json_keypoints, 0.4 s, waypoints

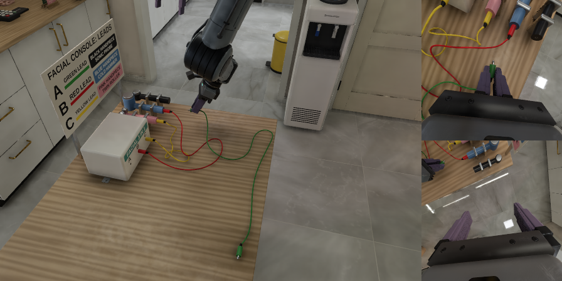R 565 12 386, 8 11 -99, 99 14 10, 94. L 338 166 92, 39 26 -89, 56 -83 0, 12. Base. Camera -256 948 816, 41 -61 -67, -83 -56 0
{"right": {"points": [554.6, -1.3, 504.8, 508.5, 4.6, 380.3, 620.9, 20.1, 391.6]}, "left": {"points": [291.8, 135.2, 198.5, 347.2, 153.0, 92.3, 329.0, 179.9, 92.2]}, "base": [0.0, 0.0, 0.000]}

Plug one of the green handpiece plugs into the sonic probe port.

{"right": {"points": [554.6, -1.3, 504.8, 508.5, 4.7, 380.3, 620.8, 20.1, 391.6]}, "left": {"points": [359.9, 97.4, 179.0, 415.6, 107.9, 72.8, 408.4, 126.6, 72.7]}, "base": [-0.1, 0.0, 0.000]}
